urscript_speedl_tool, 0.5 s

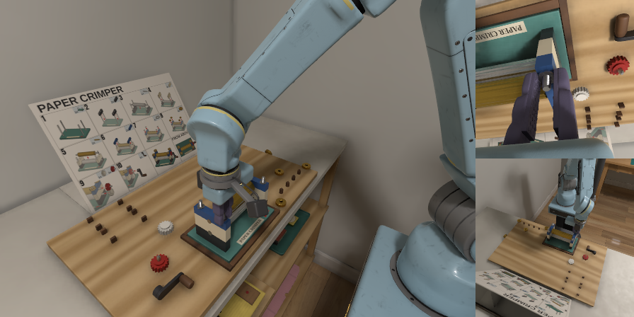R -24 350 358, -1 100 0, -59 0 -81, 15. Camera 1277, 1 52 85, 100 -2 0

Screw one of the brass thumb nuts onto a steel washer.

speedl(in_tool([0.000, 0.000, 0.000, 0.00, 0.00, 0.00]), a=5)
rq_move(157)
